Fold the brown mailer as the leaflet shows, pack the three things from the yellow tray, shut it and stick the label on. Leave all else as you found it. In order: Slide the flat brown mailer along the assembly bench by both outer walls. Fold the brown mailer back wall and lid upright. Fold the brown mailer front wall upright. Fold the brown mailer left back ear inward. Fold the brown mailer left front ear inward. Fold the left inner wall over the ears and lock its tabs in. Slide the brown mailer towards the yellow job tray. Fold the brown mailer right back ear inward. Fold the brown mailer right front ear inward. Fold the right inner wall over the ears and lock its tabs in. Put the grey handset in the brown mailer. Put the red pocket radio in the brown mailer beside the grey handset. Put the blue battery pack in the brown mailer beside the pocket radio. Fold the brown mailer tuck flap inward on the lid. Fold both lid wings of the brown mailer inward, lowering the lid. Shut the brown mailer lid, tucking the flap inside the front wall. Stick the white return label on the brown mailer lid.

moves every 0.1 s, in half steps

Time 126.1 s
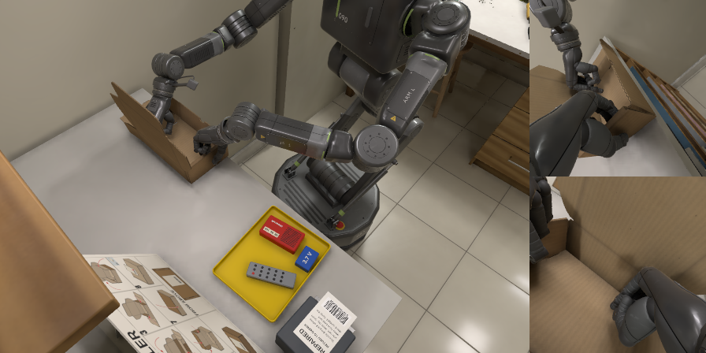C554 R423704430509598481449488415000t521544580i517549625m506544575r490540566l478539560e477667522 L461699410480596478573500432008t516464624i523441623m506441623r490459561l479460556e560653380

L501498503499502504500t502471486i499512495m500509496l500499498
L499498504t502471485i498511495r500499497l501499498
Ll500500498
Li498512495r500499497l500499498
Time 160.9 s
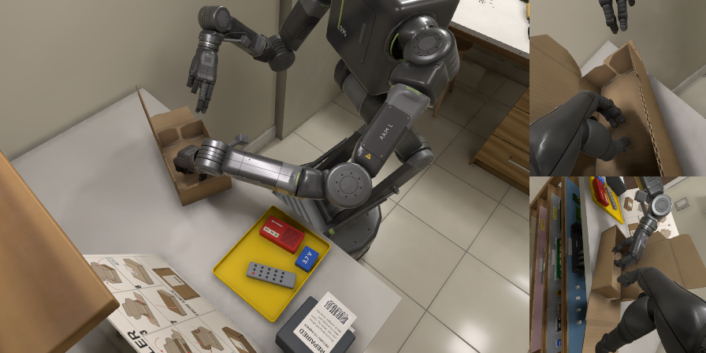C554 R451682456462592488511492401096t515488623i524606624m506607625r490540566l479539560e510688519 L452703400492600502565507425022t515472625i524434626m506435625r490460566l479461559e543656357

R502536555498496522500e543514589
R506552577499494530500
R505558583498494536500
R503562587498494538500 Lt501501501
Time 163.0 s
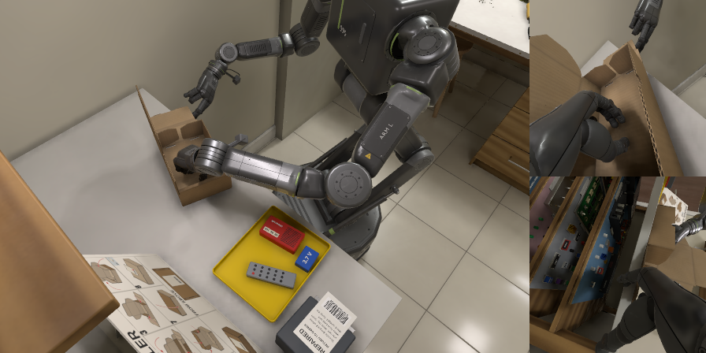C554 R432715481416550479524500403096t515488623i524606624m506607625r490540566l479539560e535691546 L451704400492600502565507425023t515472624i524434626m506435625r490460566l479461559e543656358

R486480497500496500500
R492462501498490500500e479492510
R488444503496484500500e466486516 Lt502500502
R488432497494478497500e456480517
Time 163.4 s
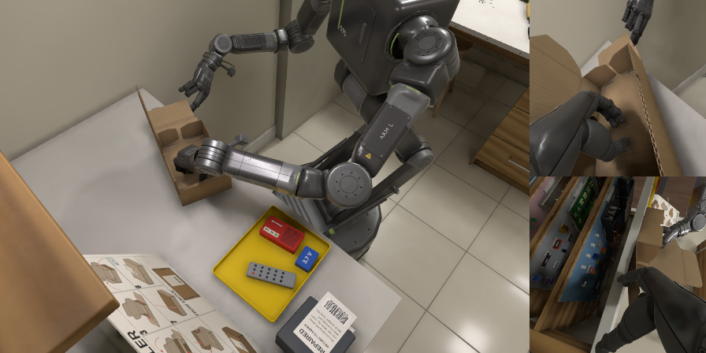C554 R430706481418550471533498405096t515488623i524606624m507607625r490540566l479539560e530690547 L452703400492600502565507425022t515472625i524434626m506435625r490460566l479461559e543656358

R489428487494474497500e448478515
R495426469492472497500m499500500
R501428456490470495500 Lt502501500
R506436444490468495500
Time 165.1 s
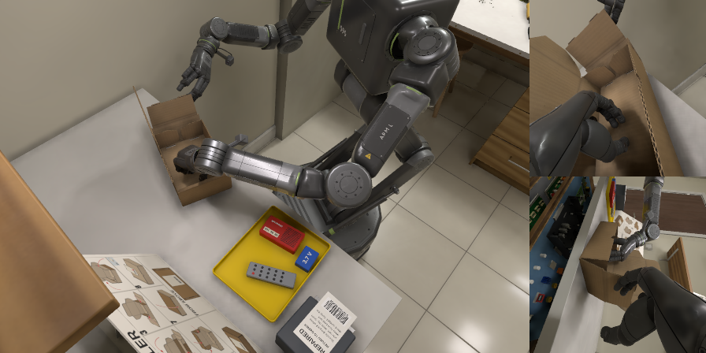C554 R437683461429552453543480412062t515508624i524585626m506585626r490540566l479539560e519688543 L452704400492600502565507425022t515472624i524434626m506435625r490460566l479461559e543656358

R512500467480498484500t500516499i500493500m500494499r500501498l500501498
R512502467480498484500t501529495i499487499m499488497r500500497l501500497
R512502467480498484500t503537490i499480497m499482495r500500497l501501497
R512504467482498484500t500493501i500501500m500502501r500500501l500500502
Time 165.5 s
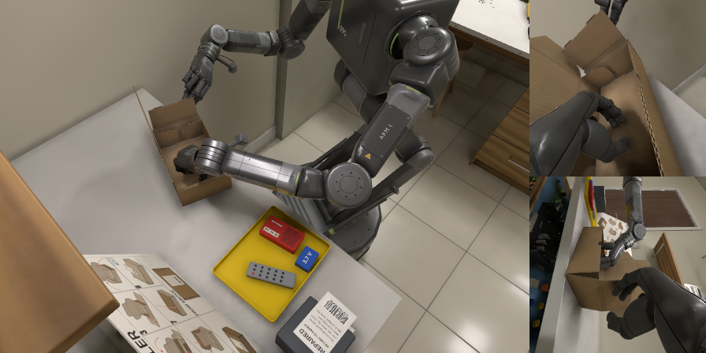C554 R440683454435552445541463417028t516530622i523573625m506573624r490540564l479539557e521690537 L452704400492600502565507425023t515472624i524434626m506435625r490460566l479461559e543656357

R509504469484496482500i501508501m501509503l500500502e505510468 Lt502500501
R508506467486492478500m501514504
R508504467488490477500t499490501m500505501r500500501l500500501
R507506469490492479500i500503500m500500499
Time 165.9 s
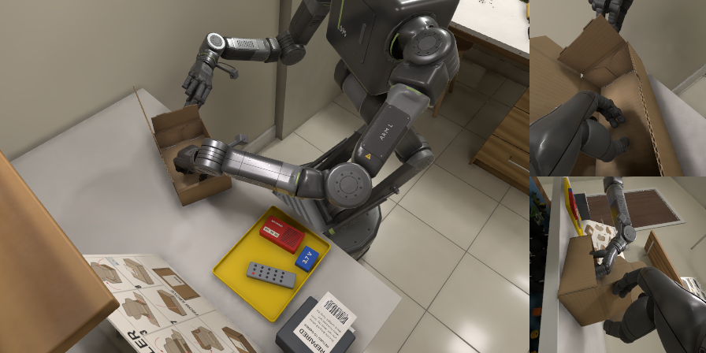C554 R443684447447554435537447424046t515517625i524575625m507580626r490540566l479539559e520691531 L452704400492600502565507425022t515472624i524434626m506435625r490460566l479461559e543656357

R507508471490492481500m500498499
R505508472490492481500i501506500
R505508474492490483500i501508501
R503506474498490486500i502509501
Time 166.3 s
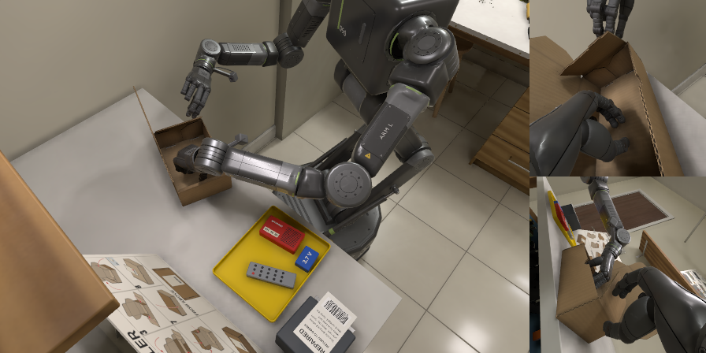C554 R445685441458556428534436431045t515516625i523574625m507578625r490540566l478539560e519691527 L451703400492600502565507425023t515472624i524434626m506435625r490460566l479461559e543656357

R503506476503490488500i502508501
R500504478511492493500i502506500
R500504478519492496500i501504500
R496504481526490499500
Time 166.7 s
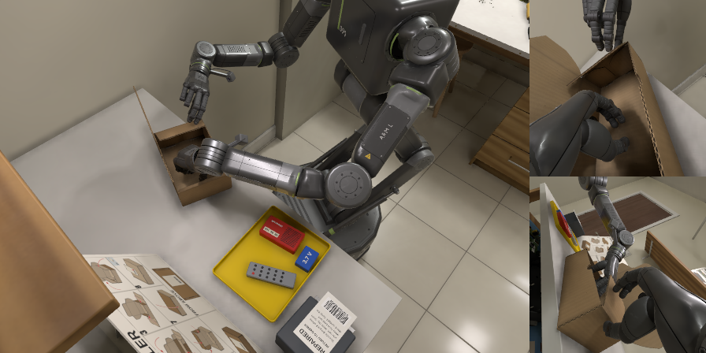C554 R446686437466562430535439429049t515516625i524582625m507578625r490540566l478539560e513689526 L451704400492600502565507425022t515472624i524434626m506435625r490460566l479461559e543656357

R494506483534490500500i501500500
R492508485538490500500i500499500 Lt501500501
R490508485538492500500i500498500
R491508489532494499500i499497500
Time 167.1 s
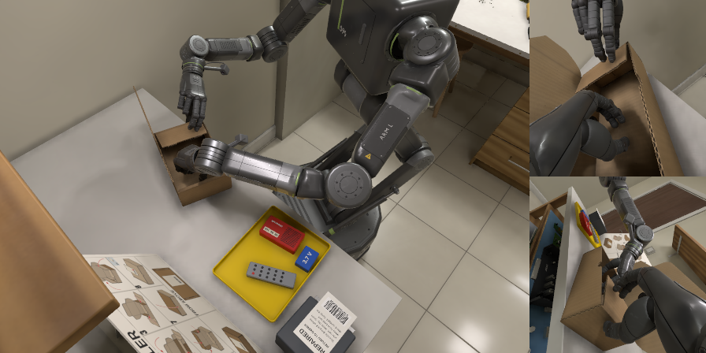C554 R445688434471577443540455420049t515516625i525582625m507578625r490540566l478539560e502683525 L452703400492600502565507425022t515472624i524434626m506435625r490460566l479461559e543656357

R491508491526496497500i499496500
R493508493523496496500i499495500
R491508491524496499500
R489512491530496499500i500495500
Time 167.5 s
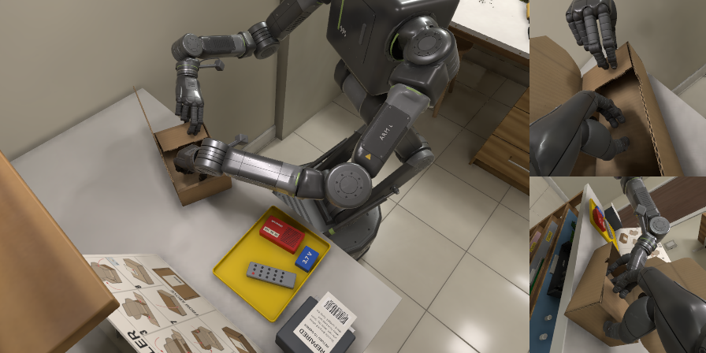C554 R444690433474588459542472414048t515516625i524579625m507578625r490540566l478539560e496677522 L452703400492600502565507425022t515471625i524434626m506435625r490460566l479461559e543656357

R487518489534496500500
R489534487536498502500 Lt501501501
R491548487534498504500
R493538493522500502500 Lt501501500
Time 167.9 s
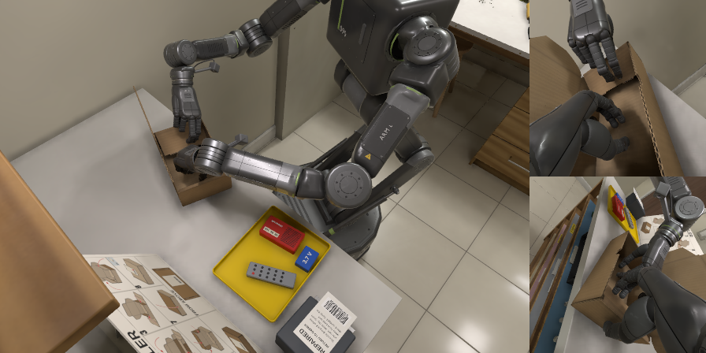C554 R442697431474595481544495410047t515516625i524577625m507578625r490540566l478539560e489671515 L452703400492600502565507425022t515471625i524434626m506435625r490460566l479461559e543656357

hold
hold
Lt501502500
Rt500503500m500498500
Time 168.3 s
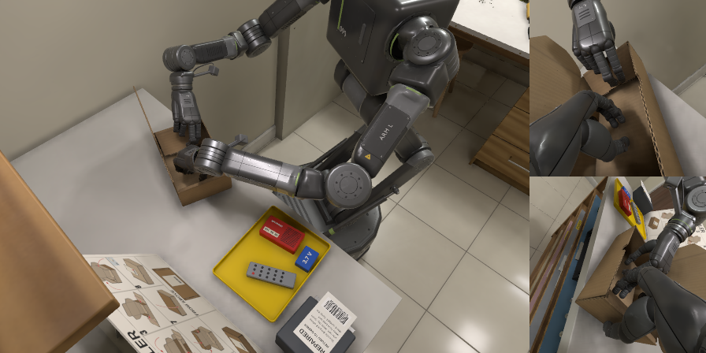C554 R441699431473595485544498410047t515516625i524577625m507578625r490540566l478539560e489671514 L451704400492600502565507425022t515472624i524434626m506435625r490460566l479461559e543656357

R498500502t500505500i500499500m500495500
R496500504i500499500 Lt500501501
R495500506t500499500m500495500
R495500506502500502500t500500499i500499500m499500500
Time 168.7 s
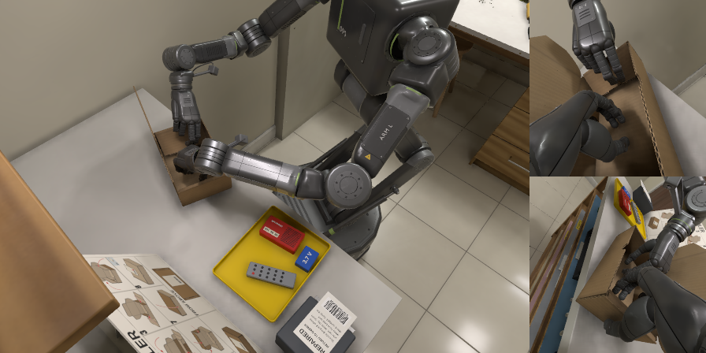C554 R441699432473595485544498410042t515519625i524577626m507574625r490540566l478539560e489671515 L451704400492600502565507425022t515472624i524434626m506435625r490460566l479461559e543656357

R495500506t500507498i499496499m500497499r500500499l501500499
R493500505t500508499r500500498l501500498 Lt500502501
R493498507
R495498508i500496500m500497500r500501498
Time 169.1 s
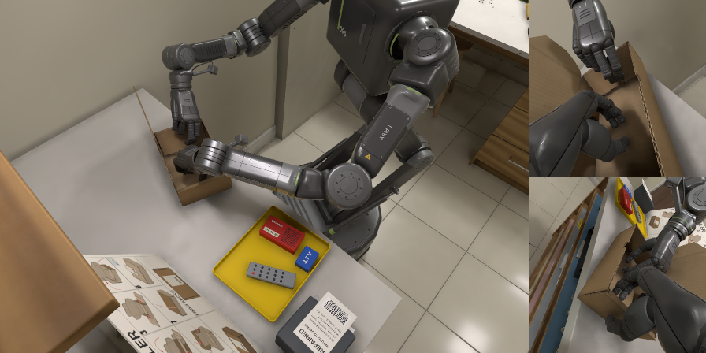C554 R440699433472595486544499410035t515525624i523576625m507573625r490540564l479539558e489671515 L451704400492600502565507425022t515472624i524434626m506435625r490460566l479461559e543656357

R495498506502498500500t500503500i500496500m500496499l500500499
R495500506
Rt500503500i500495500r500500499
Rm500496500
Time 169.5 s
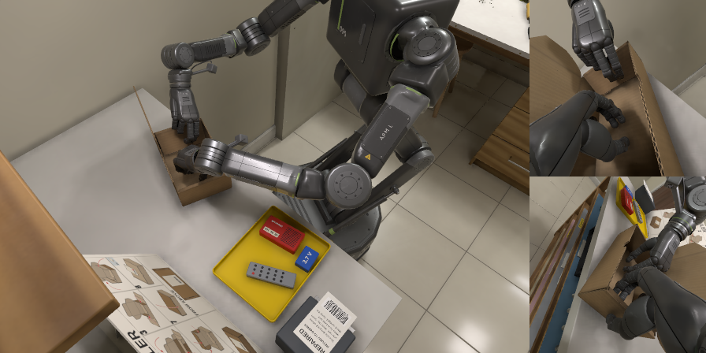C554 R440698433472595486545500411031t515527624i524575625m507572624r490541563l479539557e488670515 L451704400492600502565507425022t515472624i524434626m506435625r490460566l479461559e543656357

hold
Rt500503499i500495499m500496499
Ri500495499m500496499
R498500502498500500500
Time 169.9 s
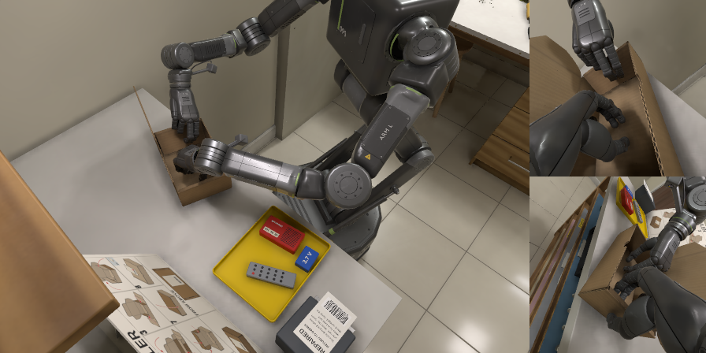C554 R440699433472595486545500410027t515529623i524572625m507569625r490541563l479539557e488670516 L451704400492600502565507425022t515472624i524434626m506435625r490460566l479461559e543656357

R497500506490500495500t500504499m499496499 Lt500502502
R495498508481500490500t500505499i499496499r500500499l500500499
R495500510477502488500t501506499i499495499m500496499
R493498509475502487500t501506499i499494499m500495499l500501499
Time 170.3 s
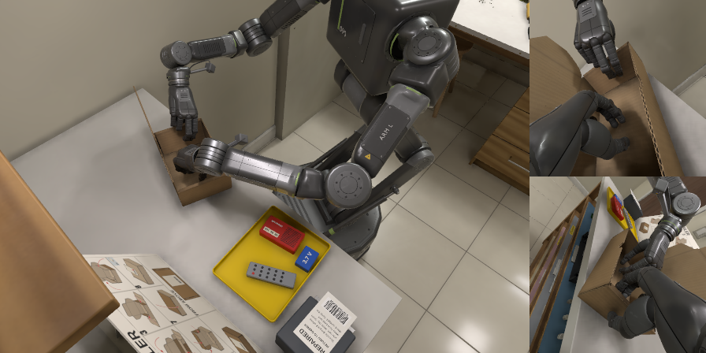C554 R439698434479594474544485411023t515532623i523570625m506569625r490540562l478539556e490672517 L451703400492600502565507425022t515472625i524434626m506435625r490460566l479461559e542656357

R495500510477500488500t501506499m500494499r500501499 Lt500502500
R495498508477500489500t501507498i500494499m500493498
R495498508475500489500t501508498i500494499m500492497l501500499
R495498508477500489500t501508498i499494499m500491497r500500499
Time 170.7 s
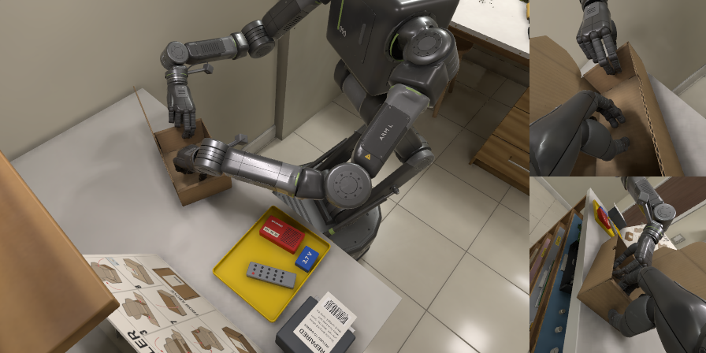C554 R439698435485591460542469415017t515535622i524567624m507567625r490541561l478540556e492675519 L451703400492600502565507425022t515472625i524434626m506435625r490460566l479461559e542656357

R495498506485500492500t501509498i499494499m499491497
Rt501510497i499493499m499489497r500500499l500500499
Rt501511496i499492498m499488495r500500499
Rt501512496i499491498m499487495
Rt502514495i499490497m499486494r500501499 Lt500503500
Rt502515495l500501499
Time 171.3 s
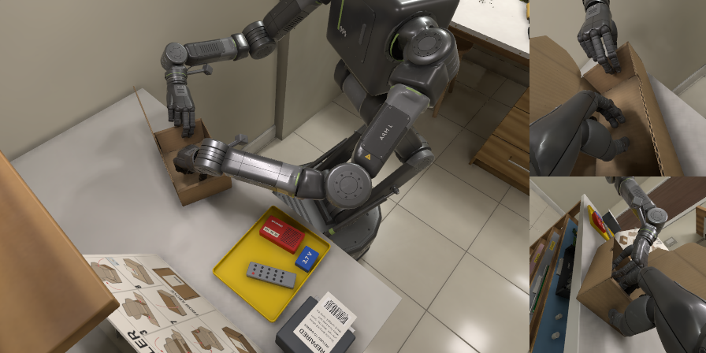C554 R439698435488588454541462417015t515536622i523566625m506566625r490542560l479540554e493675519 L451704400492600502565507425022t515472624i524434626m506435625r490460566l479461559e543656357

R498498502502500500500t502516494i499490497m499485494r499501499
R500498498513500507500t502517494i499489497
R501498494525500513500t502518493m500484493r500500499
R503500492531500515500t503519492i498489497r500500499
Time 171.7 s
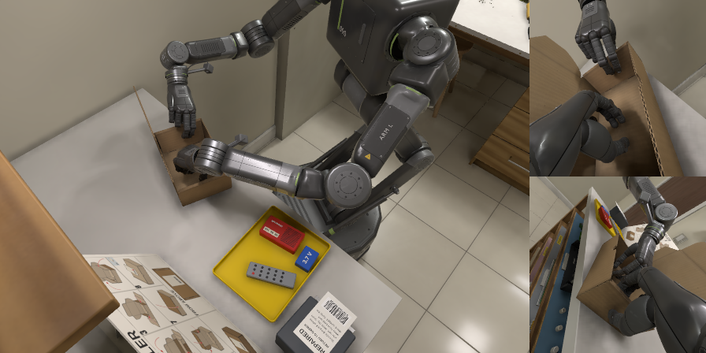C554 R439698435483592464543474413015t516535623i524565625m507564625r490542559l478541553e492674519 L451704400492600502565507425023t515472624i524434626m506435625r490460566l479461559e543656357

R503502490533500516500t502521491i498489497l501500499 Lt500502501
R505504488533500516500t502523490r500500499
R505506488531500513500t502526489r500501498l500500499
R503508492521500510500t502528488
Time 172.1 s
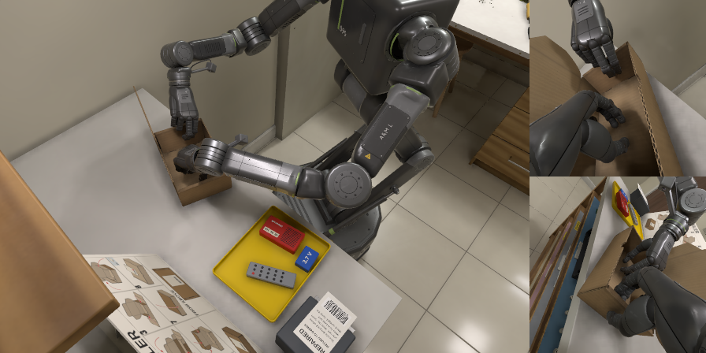C554 R439698434473595484544497410015t517532624i523562624m507561623r490542557l478541552e488670516 L451704400492600502565507425023t515473624i524434626m506435625r490460566l479461559e543656358

Rm499489496l500501499
Rt501527489i500494498m499490497
Rt500525490i500495499m499491498r500500499 Lt500501502
Rt500524491m499492498l500500499
Rt500523491i500496499
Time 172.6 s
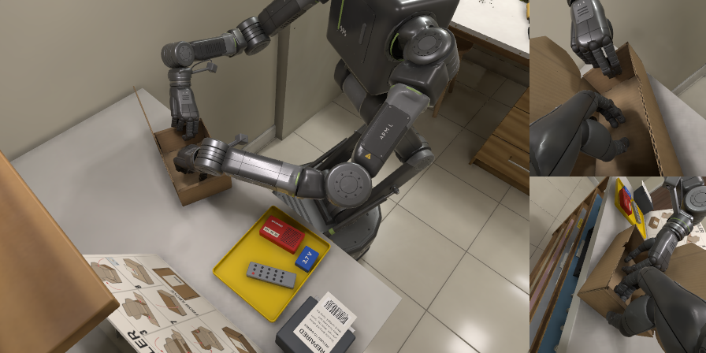C554 R439698434472595485544499410015t516531624i523562624m506561623r490543556l478542551e488670516 L452703400492600502565507425023t514472625i524434626m506435625r490460566l479461559e542656357

Rt500528488i500494498m499491496 Lt501501501
R500506498t502534484i499491497m499488495
Lt501501500
hold
Rt502534483 Lt501501500
hold
R498504498500500498500
R498504500492500495500
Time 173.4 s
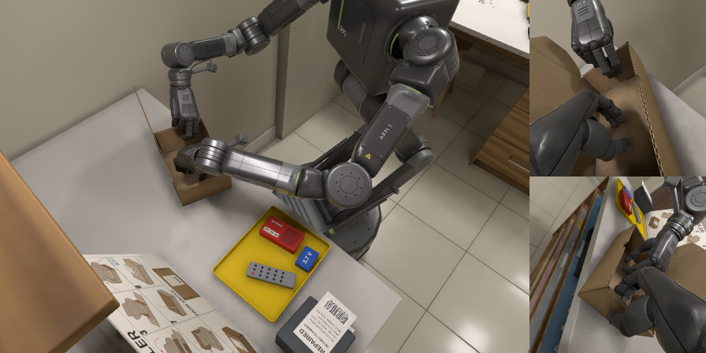C554 R440698434473595485544499410015t516532624i523562624m505561623r490543556l478542551e488670516 L452703400492600502565507425023t515472625i524434626m506435625r490460566l479461559e543656357

R496504502483500490500
R496504504477500488500 Lt501501500
R495504506475500487500
R495502506475500487500t502531485i499488497m500485494
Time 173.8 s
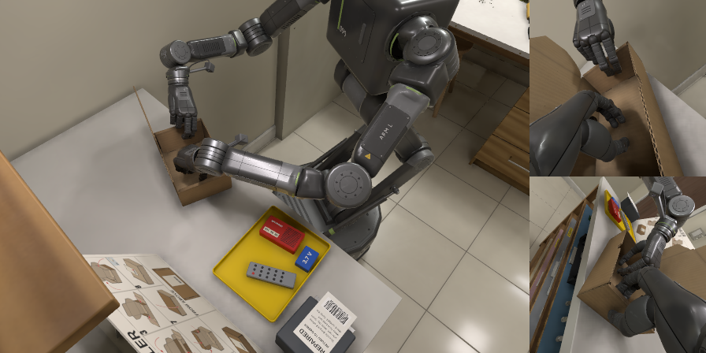C554 R439698435480594471544482412014t515535623i523564624m505563624r490543556l478542551e490673518 L451704400492600502565507425023t515472624i524434626m506435625r490460566l479461559e543656357

R496500504475500487500
R496500504475500487500t502529486i498486496m500483492 Lt501501501
R495500506475500487500t501526488i498488496m500484492
R495498506475500487500t501524490
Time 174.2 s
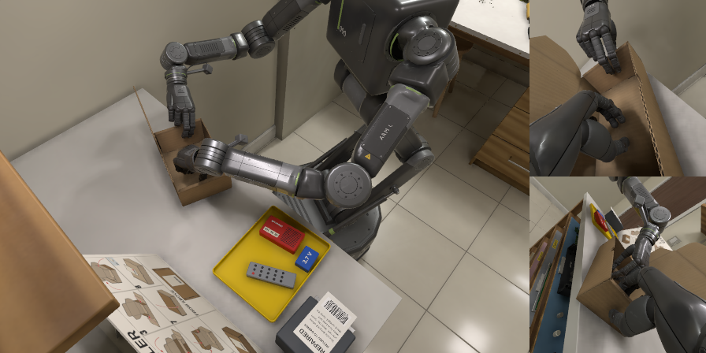C554 R439698435488589455541463417014t514536622i523565625m507565625r490543556l478542551e493675519 L451704400492600502565507425023t515472624i524434626m506435625r490460566l479461559e543656357

R495496506475500487500t501518493i499491497m499486493
R495496506483500492500t501521491i499489496m498484492 Lt501501501
Rt502524490i499487496m498482491
Rt503527488i498485495m498479489
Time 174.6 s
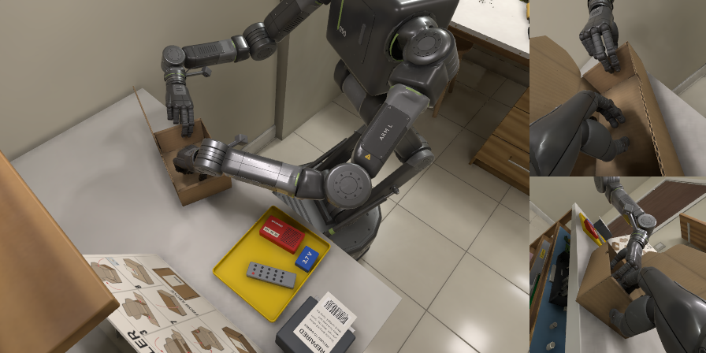C554 R438698435493583445539452422014t514537622i524565625m507566626r490543556l478542551e494676518 L451704400492600502565507425022t515471624i524434626m506435625r490460566l479461559e543656357

hold
hold
R500494498511500507500t502514495i499493498m499489495
R503496494523500513500t501500500i501500500m501500500 Lt500502501
R505496492529500515500t500499500i501501500m501501500
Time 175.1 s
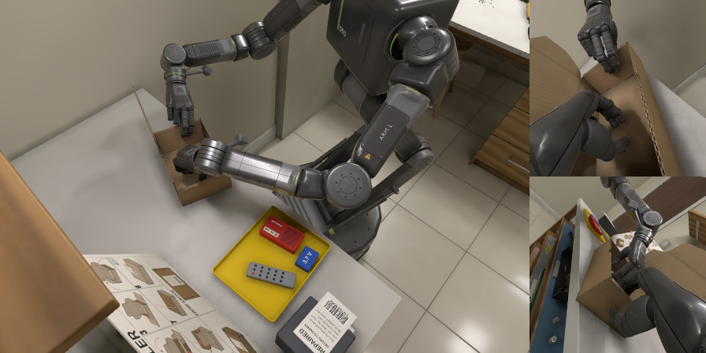C554 R438698435489587452541460418015t514535623i524565625m506566626r490543556l478542551e493675519 L451703400492600502565507425022t515472624i524434626m506435625r490460566l479461559e542656357

R505500492529500515500t500499500i500502500m501502500
R505502492531500513500t499500499i500502500m500503500
R505504492531500513500t500499499i500502500m500503500
R503504490531500515500t500499499i500503500m500504500
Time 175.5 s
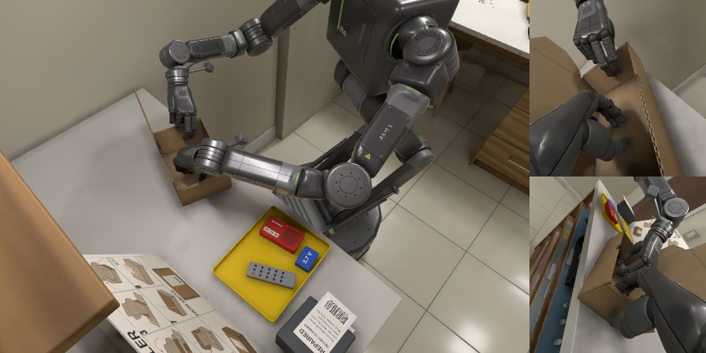C554 R439698435481593470543480412022t514532623i524569626m507569626r490543556l478542551e490672518 L451703400492600502565507425022t515472624i524434626m506435625r490460566l479461559e542656357

R503504490531500515500m500502500
R505504490531500515500 Lt501502501
R505504490531500513500
R505504490529500513500
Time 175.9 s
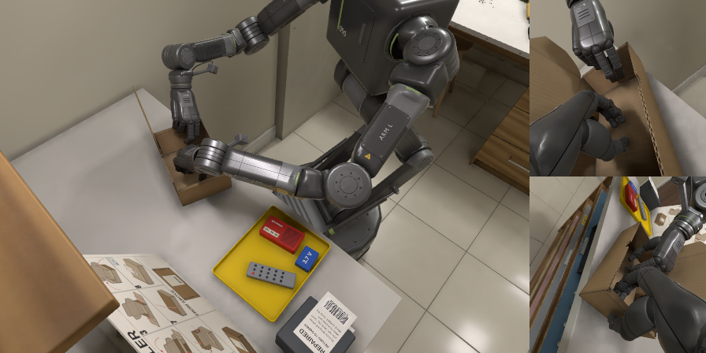C554 R440699433469595493544508411028t513529622i524572626m507571626r490543556l478542551e487669515 L451703400492600502565507425022t515472625i524434626m506435625r490460566l479461559e542656357

R503504492529500513500i500499499
R503502494519500510500t500504499 Lt501503500
hold
Rt502500501m499497499r500498510l501497509
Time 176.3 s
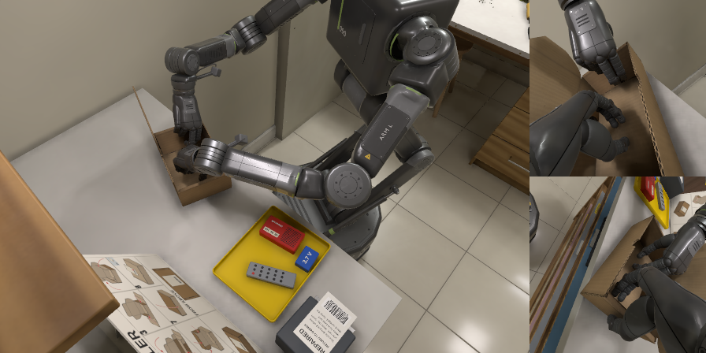C554 R440699433463593506543523413029t513527623i524571625m507571626r490543556l478542551e485666511 L451704400492600502565507425022t515472624i524434626m506435625r490460566l479461559e542656357

Rt502504500i499497500m499494498r500498508l501497507
Rt503511498i499493499m499492497r500499504l501499504
Rt503524493i499488498m499488496r500501498l500501498 Lt501502501
R498500502t504533487i498485496m499486495r500500497l501501497
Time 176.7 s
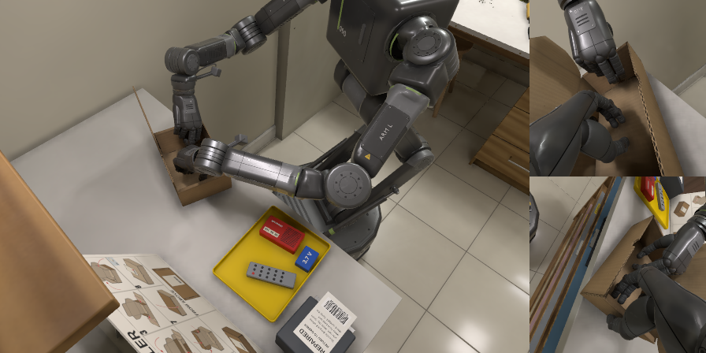C554 R440699433463593506543523413023t515528623i523567624m506565624r490541562l479540556e485666511 L451704400492600502565507425023t515472624i524434626m506435625r490460566l479461559e543656357

R498500502r500500497
R498500502t504533485i499487496m500486494r500500497l501501498
R500498500t504532486i499487496m500486495l500500498 Lt501501502
R500498498i499487496m500486494r500501497l500500498
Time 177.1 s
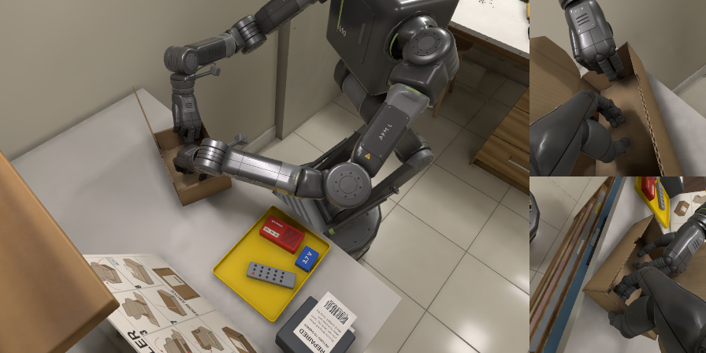C554 R439699434463593506543523413011t515535622i523561623m506560623r490541559l479540553e485666512 L451704400492600502565507425023t515473624i524434626m506435625r490460566l479461559e542656357

R502498496t503529487m499487495l500500498
R503498494t503529487i499491498m499490496
R503496494r499501499l500501499 Lt501500500
Rt504529486m499490496r499501499 Lt501500500
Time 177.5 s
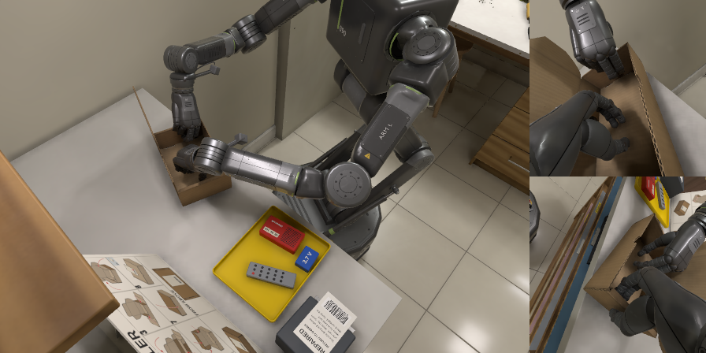C554 R439699435463593506543523412005t514538622i523558623m506557623r490542557l479540552e485666512 L451703400492600502565507425023t515472625i524434626m506435625r490460566l479461559e542656357

Ri499491497l500501499
Rt503528486
R503496492
Lt501500500
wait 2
R501500494496498496500t501523490i499494498m500493497
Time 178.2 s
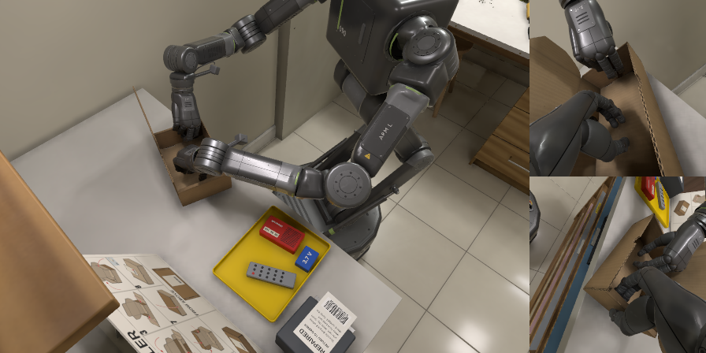C554 R439699435463593506543523413005t514538622i523558624m505557623r490543556l478542551e485666512 L451704400492600502565507425023t515472624i524434626m506435625r490460566l479461559e543656357

R498506496489500491500t501520492i499496499m500495498
R494512497485500486500t500517493i499497499m500496499
R492518499484500482500t500515494i500498499m500497499
R490524501484500482500t499513495i500499499m500497499
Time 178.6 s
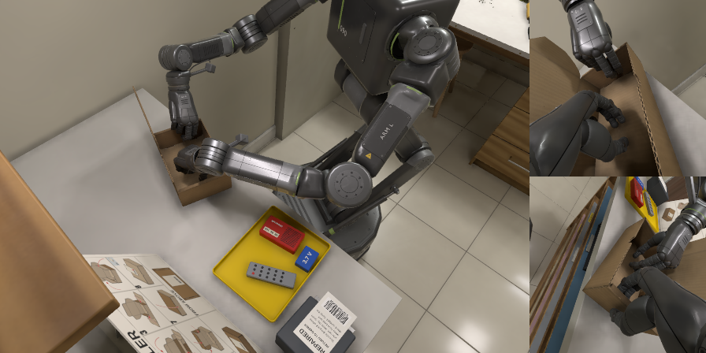C554 R438700435473596496545509411005t513538622i523558624m506558624r490543556l478542551e485667513 L452704400492600502565507425022t514471624i524434626m506435625r490460566l479461559e543656358

R490526501486502482500t499512496i500499500m500498499
R490528501490502485500t503511497i499497499m500496498 Lt503501501
R490530501t503511497i499498500
R490534501m500498499
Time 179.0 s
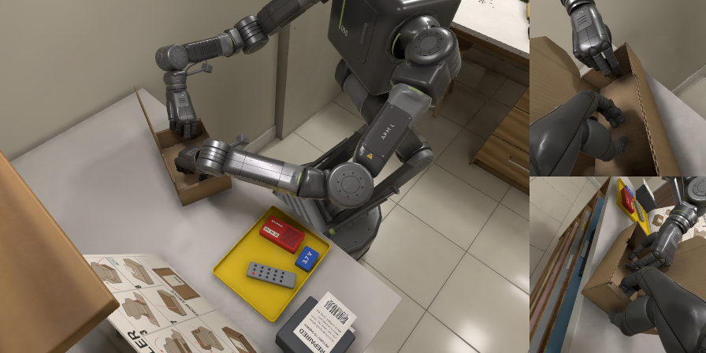C554 R438700434478597489545500411006t514535623i522556623m506556623r489543555l478542550e486667513 L452704400492600502565507425020t513470624i524434626m506435625r490460566l479461559e543656358

Lt504503502
R492534503t502512496 Lt505504502
R492534503
R490536503 Lt505504501
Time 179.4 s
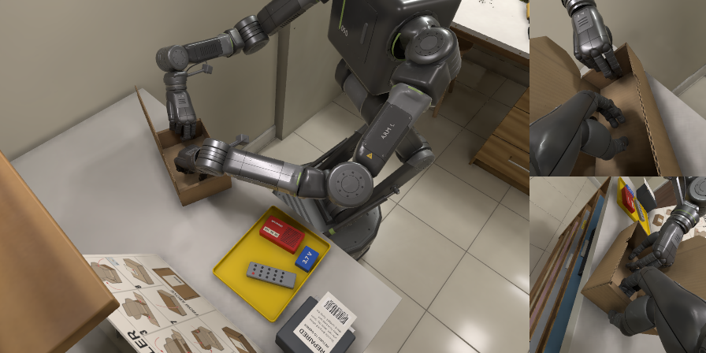C554 R438701434477597489545501411006t515534623i522556624m506555623r490543554l478542550e486667513 L452703400492600502565507425021t514470625i524434626m506435625r490460566l479461559e542656358

Lt505504501
R489536505 Lt506505501
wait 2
Lt506505501
hold
L494502499500500500500
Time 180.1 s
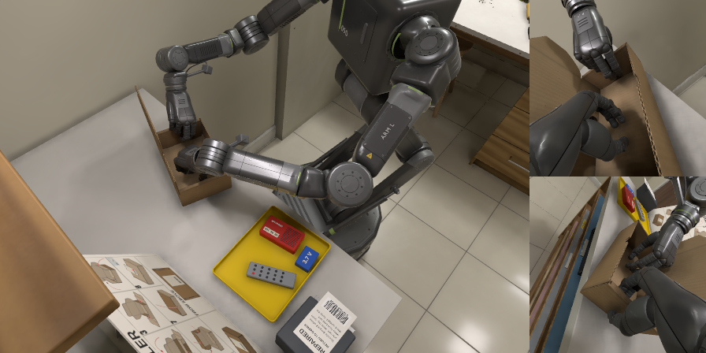C554 R438701434476597489545501411007t516534623i522556624m506555622r490543554l478542550e486667513 L452703400492600502565507425022t514471624i524434626m506435625r490460566l479461559e542656358

Lt506506501
Lt505505501
R493536507
Lt501502500
L496502500t500501500
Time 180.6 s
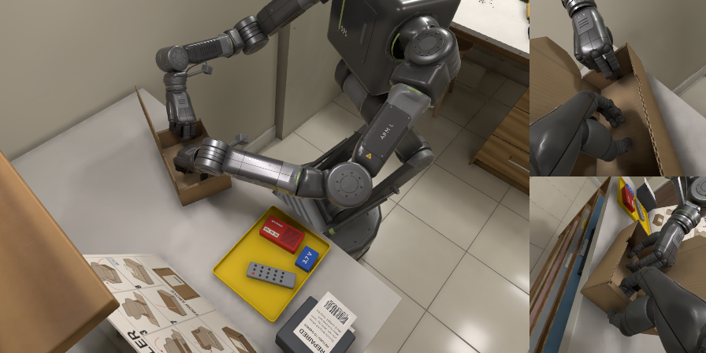C554 R438701434476596489545501411007t516534623i522556624m506555622r490543554l478542550e486668513 L451703400491600502565507425025t519475625i524434626m506435625r490460566l479461559e542656358

Lt499501500
Lt498500500
Lt498499500
L496502500t497499500
Lt497498500
Lt497498500
Lt497498500
Rt501511497i500501500 Lt497500500i500499500m500499501
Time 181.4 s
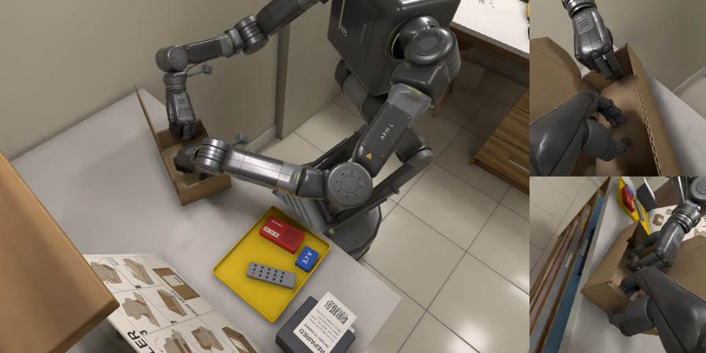C554 R438701434477597489545501411007t516534623i522556624m506555622r490543554l478542550e486668513 L451703400491600502565507425023t515472625i524434626m506435625r490460566l479461559e542656358

R493530507t500505499i500501500r500500501 Lt498506500i500493500m500493501
R495524508t500499500i500501500m500501500 Lt499514499i500488499m500488500
R497516508t500499500 Lt500522499i500484500m500484500
R499510510t500499500i500502500m500502500 Lt500526498i500485500m500485500
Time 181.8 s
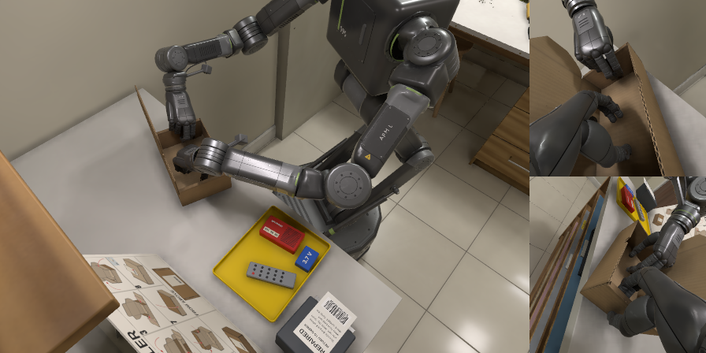C554 R438701434478597490545501411010t515532624i522557624m506556622r490543554l478542550e486668513 L451703400492600502565507425051t514487624i524420625m507421625r490460566l479461559e542656358

R499504510t500499499i500503500m500503500 L500498500500500498500t501522498i500490500m500490500
R499500510t500497499i500504500m500504500 L504490500t500515498
R499484508t500490500i501511501m500513502r500500504l500499503 L504462500t501507499
R500462504t500488501i501514501m500515502r500498506 L504428502502500500500t500495501
